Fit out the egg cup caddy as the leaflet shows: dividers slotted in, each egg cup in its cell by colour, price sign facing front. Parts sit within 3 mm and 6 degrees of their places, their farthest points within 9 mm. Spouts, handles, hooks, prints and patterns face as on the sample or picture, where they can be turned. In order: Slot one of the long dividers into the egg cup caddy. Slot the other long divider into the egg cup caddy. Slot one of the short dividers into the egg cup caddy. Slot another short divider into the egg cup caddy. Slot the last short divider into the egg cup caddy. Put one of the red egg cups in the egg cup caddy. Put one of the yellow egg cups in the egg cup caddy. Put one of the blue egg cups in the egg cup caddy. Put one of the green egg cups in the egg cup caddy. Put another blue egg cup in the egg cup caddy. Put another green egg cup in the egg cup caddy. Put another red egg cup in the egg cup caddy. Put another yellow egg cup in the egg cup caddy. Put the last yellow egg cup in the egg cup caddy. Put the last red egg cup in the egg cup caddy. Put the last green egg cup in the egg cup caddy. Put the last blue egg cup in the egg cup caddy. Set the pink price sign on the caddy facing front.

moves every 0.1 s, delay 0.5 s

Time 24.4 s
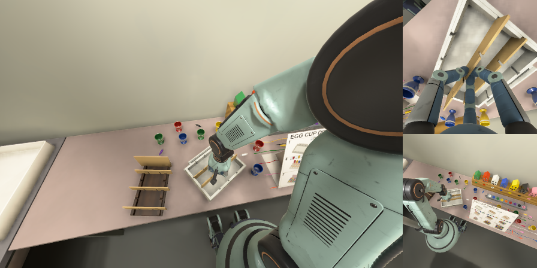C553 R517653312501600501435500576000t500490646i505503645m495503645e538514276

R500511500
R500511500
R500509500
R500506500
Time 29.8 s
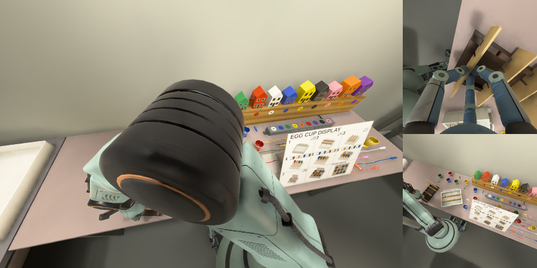C553 R439658274500600500501500600005t500489648i508506648m492506648e496529268

Rt500529479
hold
hold
R500494500
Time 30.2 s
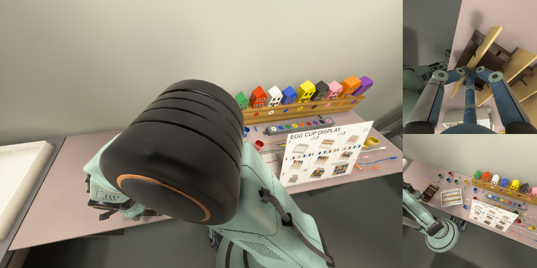C553 R439658273500600500501500600000t500490646i505504645m495504645e496529268

R500488500
R502479501
R505472503
R516468510499502500500
R529468518499506499500
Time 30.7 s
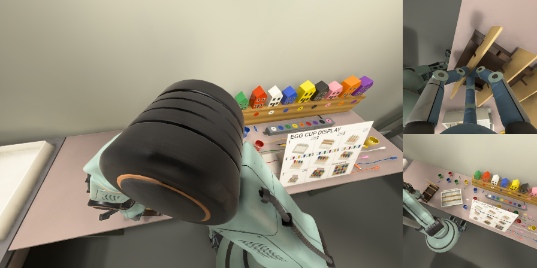C553 R439658274500600500501500600000t500491646i505504645m495504645e496529268

R539472524500510499500
R543477526500513500500
R546482527500514500500
R547485529500514499500
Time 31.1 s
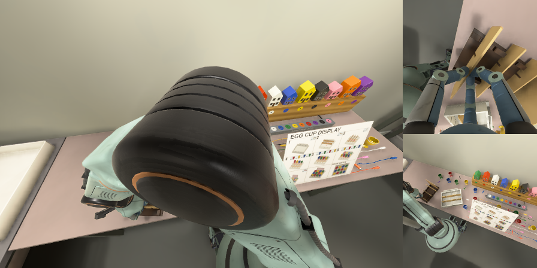C553 R440650274500600500501500600000t500491646i505504645m495504645e501525267

R546487529500514499500
R547488529501515499500
R548490529501515499500
R549493529500515499500
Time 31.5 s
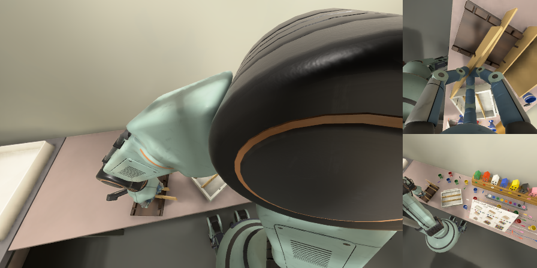C553 R452639282500600500511500599000t500491646i505504645m495504645e518516267

R548497530500515499500
R548500530501515499500
R548503530501515499500
R548505530500515499500
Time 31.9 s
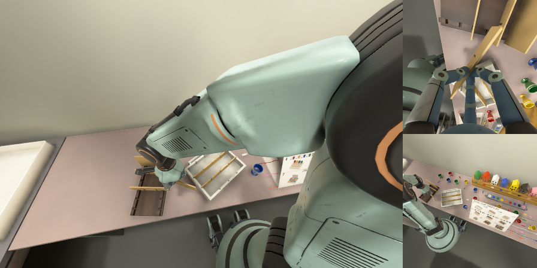C553 R472632294499600499532501595000t500491646i505504645m495504645e534511266

R547508530500514499500
R545510528501513499500
R540513525501510499500
R533516522500507499500
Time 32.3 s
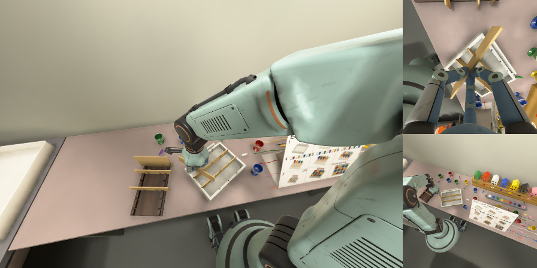C553 R495630309499600500555501584000t500491646i505504645m495504645e543509263

R525518517
R517518512
R510516506
R504512502
